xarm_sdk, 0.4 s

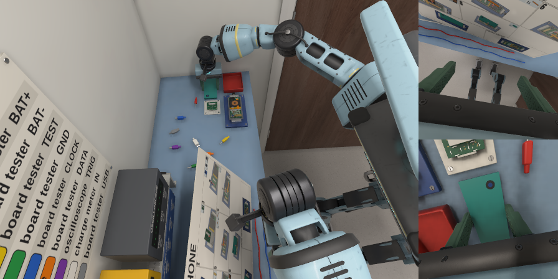R 577 -599 14, 1 0 -100, 100 -4 1, 57. L 460 77 217, 0 0 -100, 0 -100 0, 110. Base. Camera 555 204 796, 5 -55 -83, -99 5 -9
right.set_servo_cartesian([577.1, -599.3, 14.5, 179.6, -0.1, 87.8])
right.set_gripper_position(441)
left.set_servo_cartesian([460.3, 77.5, 216.9, 180.0, -0.1, 0.0])
left.set_gripper_position(850)
base.move(0.0, 0.0, 0.0)

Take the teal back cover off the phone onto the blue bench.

right.set_servo_cartesian([576.8, -599.2, 14.4, 179.6, 0.0, 87.7])
right.set_gripper_position(557)
left.set_servo_cartesian([460.5, 77.3, 216.7, 180.0, 0.0, 0.0])
